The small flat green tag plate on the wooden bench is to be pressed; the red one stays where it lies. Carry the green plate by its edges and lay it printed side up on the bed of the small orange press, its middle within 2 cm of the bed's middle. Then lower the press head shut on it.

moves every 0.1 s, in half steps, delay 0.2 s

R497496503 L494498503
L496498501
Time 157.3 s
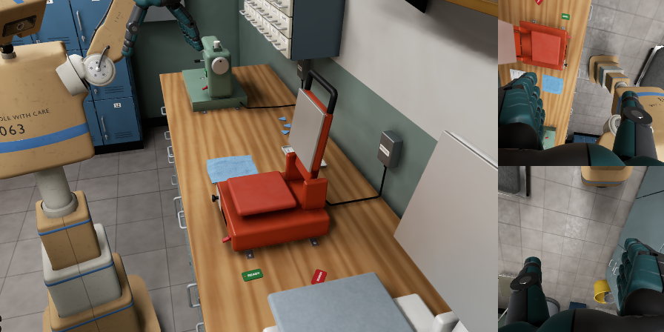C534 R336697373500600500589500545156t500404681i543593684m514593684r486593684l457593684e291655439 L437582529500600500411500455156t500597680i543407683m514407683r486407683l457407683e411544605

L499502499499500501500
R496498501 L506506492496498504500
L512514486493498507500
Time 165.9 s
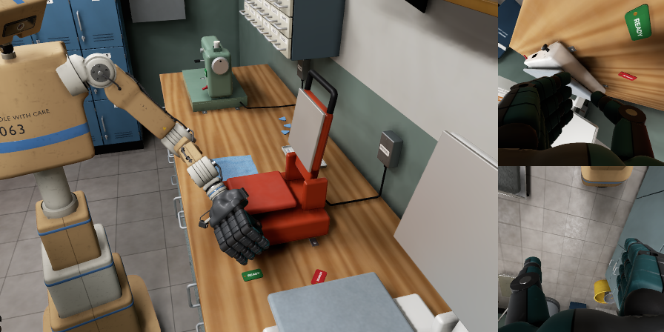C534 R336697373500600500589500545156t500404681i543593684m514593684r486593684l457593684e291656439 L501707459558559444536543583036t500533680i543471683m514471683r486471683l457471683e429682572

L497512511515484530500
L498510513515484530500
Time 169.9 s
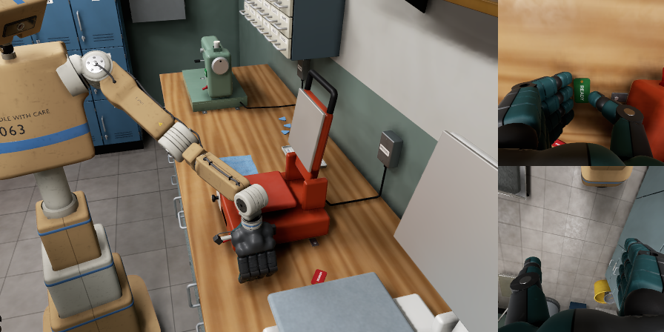C534 R336697373500600500589500545156t500404681i543593684m514593684r486593684l457593684e290656439 L498742471500600500470500595030t500528680i543473683m514473683r486473683l457473683e439659528

L493504504
L493502504
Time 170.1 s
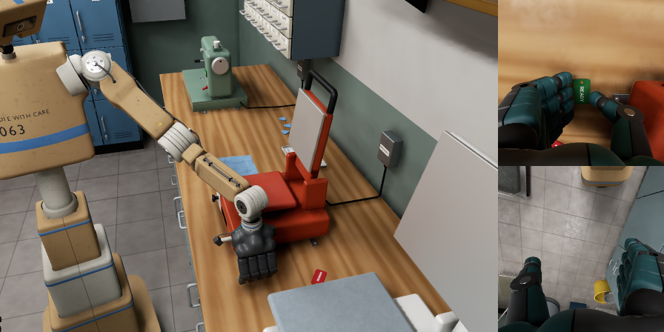C534 R336697373500600501589500545156t500404681i543593684m514593684r486593684l457593684e290656439 L498743471500600501470500595030t500529680i543473683m514473683r486473683l457473683e438659528

L491504506
L490492507
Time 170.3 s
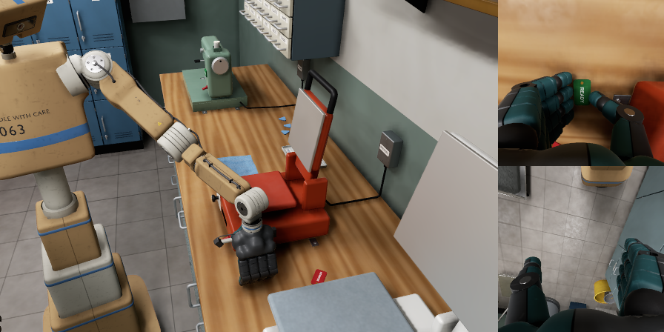C534 R336697373500600500589500545156t500404681i543593684m514593684r486593684l457593684e290656439 L498744471500600500470500595031t500530680i543473683m514473683r486473683l457473683e438658527

hold
hold
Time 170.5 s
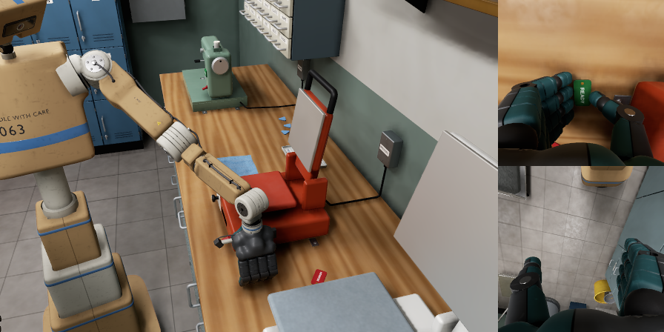C534 R336697373500600500589500545156t500404681i543593684m514593684r486593684l457593684e291656439 L498745471500600501470499595031t500530680i543473683m514473683r486473683l457473683e438657526

R496496504
hold
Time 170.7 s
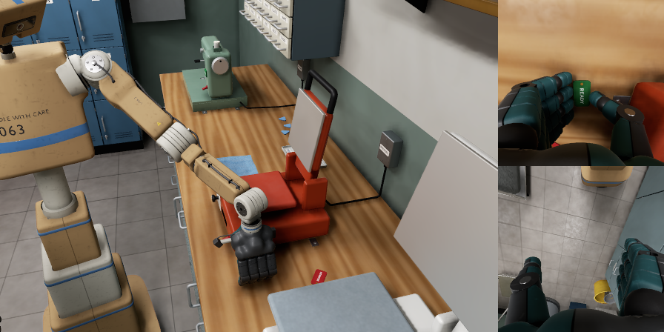C534 R336697373500600501589500545156t500404681i543593684m514593684r486593684l457593684e291656439 L498744471500600501470499595031t500530680i543473683m514473683r486473683l457473683e438658527

hold
Lt500497500i500502500m500502500r500502500l500502500
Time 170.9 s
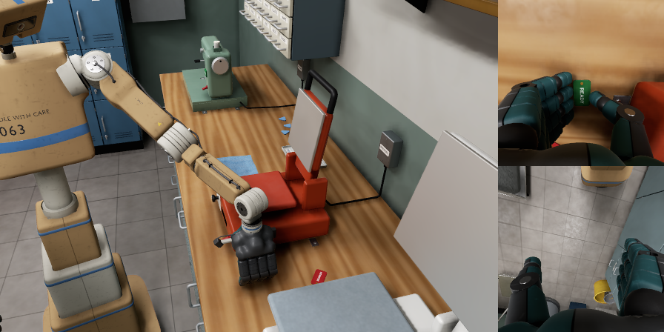C534 R336697373500600501589500545156t500404681i543593684m514593684r486593684l457593684e291656439 L498744471500600501470500595031t500530680i543473683m514473683r486473683l457473683e438658527

Lt500495500i500504500m500504500r500504500l500504500
hold
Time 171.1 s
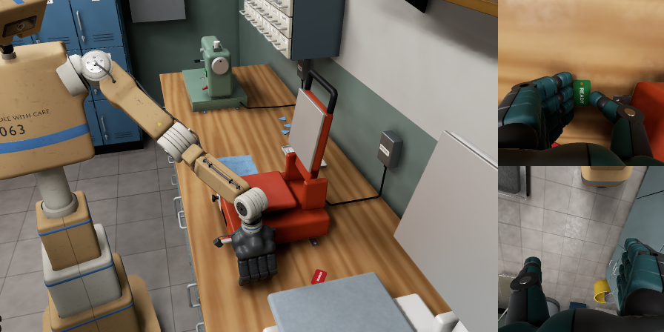C534 R336697373500600501589500545156t500404681i543593684m514593684r486593684l457593684e290656439 L498744471500600501470500595031t500530680i543473683m514473683r486473683l457473683e438659527

Lt500495500i500504500m500504500r500504500l500504500
Lt500495500i500504500m500504500r500504500l500504500
